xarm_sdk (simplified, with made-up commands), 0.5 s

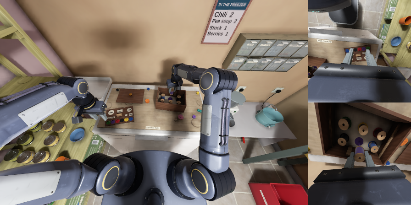R 628 -121 130, 13 4 -99, -23 97 0, 30. L 293 291 262, 0 -1 -100, 0 100 -1, 38. Base. Head 2 53. Camera 47 3 737, 60 2 -80, 4 -100 0
right.set_servo_cartesian([627.8, -120.5, 129.7, 179.8, 8.0, -166.4])
right.set_gripper_position(234)
left.set_servo_cartesian([293.0, 290.6, 262.3, -179.6, 0.0, 179.8])
left.set_gripper_position(292)
base.move(0.0, 0.0, 0.0)
head.move(2.1, 53.1)

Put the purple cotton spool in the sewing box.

right.set_servo_cartesian([627.4, -120.9, 85.3, 179.8, 8.1, -166.5])
right.set_gripper_position(206)
left.set_servo_cartesian([293.0, 290.5, 262.3, -179.7, 0.0, 179.8])
